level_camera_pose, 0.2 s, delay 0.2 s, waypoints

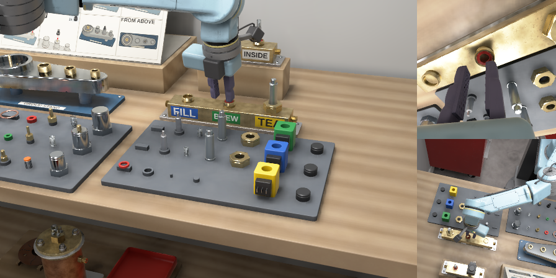R 24 431 948, 9 98 16, 85 0 -52, 21. Camera 496, -1 49 87, 100 3 0
R506608487509598516585500448021

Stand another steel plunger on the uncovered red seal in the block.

R493604471509598515585500448021
